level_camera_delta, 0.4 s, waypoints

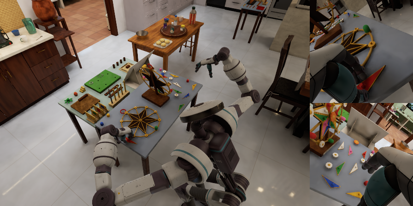R 419 995 1346, 0 100 0, -79 0 62, 119, tips 21 -14 152, 30 130 154, 6 130 155. L -240 1259 831, 3 100 3, -66 4 -75, 24, tips 21 -35 153, 33 -80 155, 9 -80 154. Base. Camera 2085, -1 71 70, 100 2 0

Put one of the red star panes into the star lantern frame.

R500500500 L500500500500500500484t500491500i500509500m500508500 B500500500
